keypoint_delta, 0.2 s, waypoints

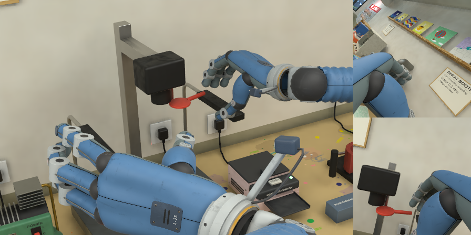R 80 649 1350, -52 76 38, -21 -55 81, 80, tips 26 22 198, 37 127 200, 7 128 200, -22 129 194. L -93 414 718, -25 10 96, 96 18 23, 154, tips 26 17 196, 37 -167 199, 7 -168 200, -22 -169 194. Camera 2029, -2 46 89, 100 4 0

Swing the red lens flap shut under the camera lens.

R482506516483489491505508496t500501500i500500500r500500500 L500500500500500500500500500
